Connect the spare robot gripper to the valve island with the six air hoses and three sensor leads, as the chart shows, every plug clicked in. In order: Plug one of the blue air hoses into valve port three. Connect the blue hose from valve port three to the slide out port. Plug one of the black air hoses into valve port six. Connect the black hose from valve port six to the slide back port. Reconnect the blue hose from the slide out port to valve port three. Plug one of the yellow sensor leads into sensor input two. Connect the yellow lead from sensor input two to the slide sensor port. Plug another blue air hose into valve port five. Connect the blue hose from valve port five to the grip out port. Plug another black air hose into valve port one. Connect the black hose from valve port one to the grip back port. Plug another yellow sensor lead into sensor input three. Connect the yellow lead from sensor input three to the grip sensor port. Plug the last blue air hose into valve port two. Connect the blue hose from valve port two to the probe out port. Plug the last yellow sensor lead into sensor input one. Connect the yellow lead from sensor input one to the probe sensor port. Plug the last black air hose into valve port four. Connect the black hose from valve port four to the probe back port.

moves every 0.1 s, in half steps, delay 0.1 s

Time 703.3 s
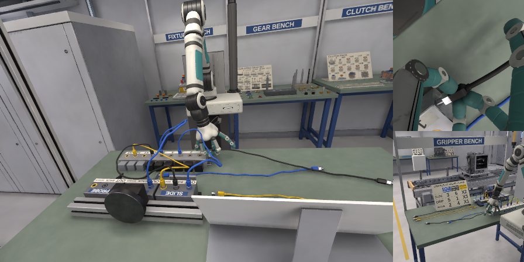C524 R510610425523597496483500402012t500485632i589471645m508511632r493511632l400468640e503464484

R493490500
R493494500500498500500
R494496501
hold
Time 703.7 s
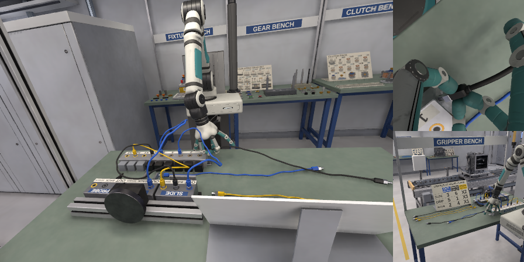C524 R509609425524597496483500401012t500485632i589471645m508511631r493511631l400468640e503464484

hold
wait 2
R495496504
R494494508
R494492508
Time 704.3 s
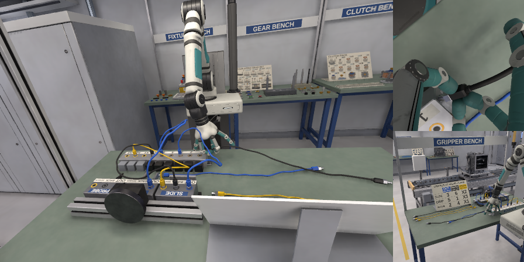C524 R509608425524597496483500401012t500485632i589471645m508511631r493511631l400468640e503463485

R492492507m498492496r499492496
hold
hold
R494496501r497490496
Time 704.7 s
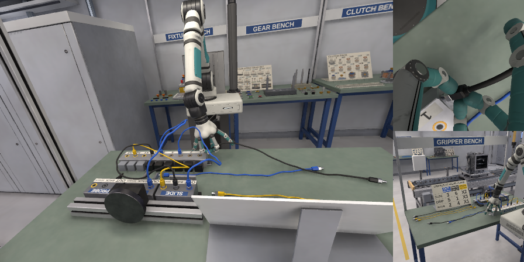C524 R509608426524597496483500401012t500485632i589471645m509510632r495512632l400468640e503463486

hold
hold
R492494507
R490490510
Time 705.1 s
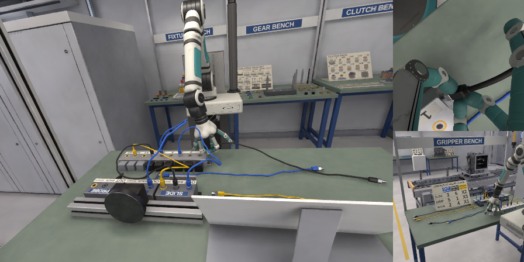C524 R509607426524597496483500401012t500485632i589471645m509510632r495512632l400468640e502463486

R488488509t500512489r495490495
R488490509
R491494506
Rm499494497r494488495
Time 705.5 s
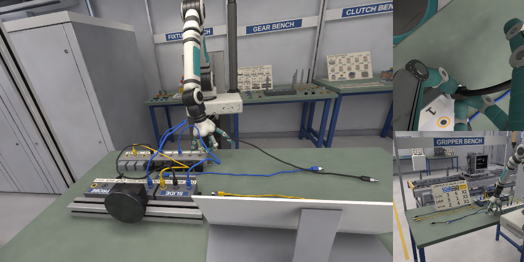C524 R507606427524597496483500401012t500485632i589471645m508509631r495512632l400468640e502462488

hold
hold
R499498502
R500494503500502497500
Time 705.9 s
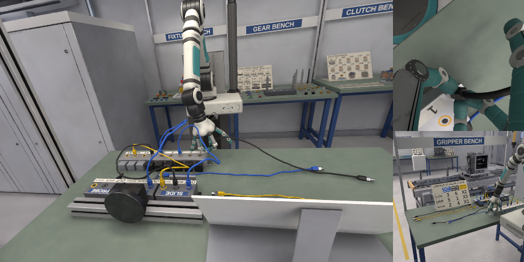C524 R507606427524597496483500401012t500485632i589471645m508510631r494512632l400468640e502462488

R503484502498508493500
R503476500496514489500
R498470496494522485500
R492468491492528481500
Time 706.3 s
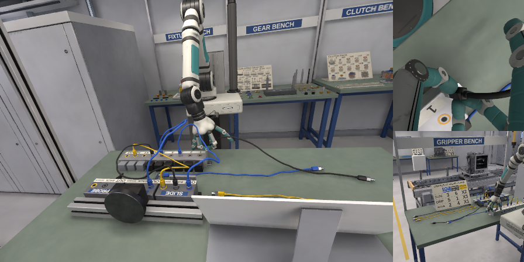C524 R508601426530595491473499404012t500484632i589471645m507511632r492511632l400468640e502461492

R482470487490536477500
R474476485488540476500
R469484484488538476500
R468488483488534479500t501513488m502493497r496489495
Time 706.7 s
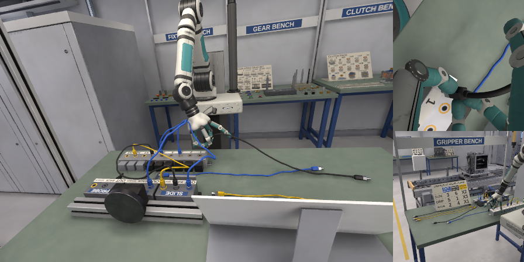C524 R504597423539589476451498413012t500484632i589471645m507511632r492511632l400468640e499460496

R466498482490526483500
R468506483494518488500
R472512487498508493500t501511490m503494498r496491497l501500500
R482514491t501510491m504495499r496493498
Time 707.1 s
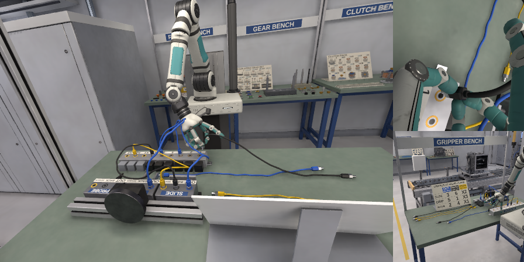C524 R498597419544582464436500423012t500484632i589471645m507511632r492511632l400468640e494461493

R488514496498500499500
R494510501m503495498l504501502
R499504502l506502503
Rt500508495m495494494r505494495l506502503
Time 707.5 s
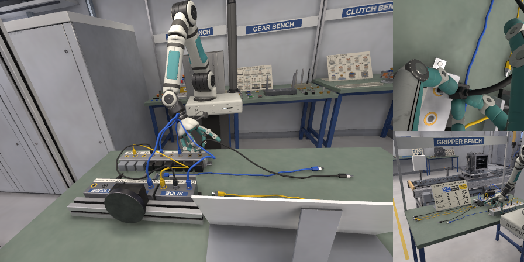C524 R496600418544582463436500423014t500485632i589471645m509511634r491511632l403468641e492463490

Rl505502503
Rl505502502
hold
hold
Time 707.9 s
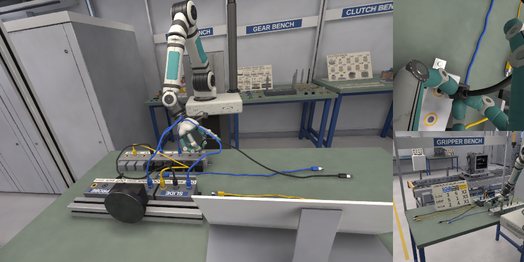C524 R496600417544582463436500423013t500485632i589471645m508511633r492512632l411471645e492463490

hold
Rt500509494m496493494r504493494
hold
Rt500509493r504492494
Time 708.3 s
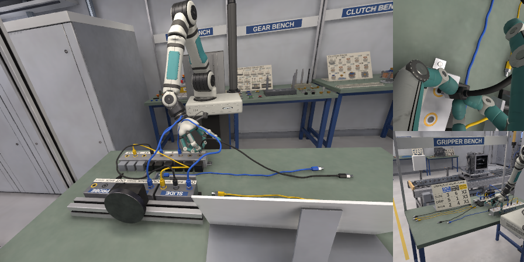C524 R496600418544582463436500423013t500485632i589471645m508511632r492512632l412471645e492463490

R499506502499500502500
R500514500498500503500t500510493
R502514501496500502500m496492494r505491493
R500510503t500510492
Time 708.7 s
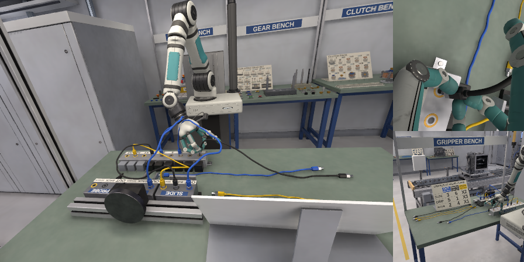C524 R496602417543582462436498423013t500485632i589471645m508511632r492512632l411471645e492463489

R496506505
Rt500511492m495492494
R495504504498500499500t500511491m495492493r504490493
R494504505
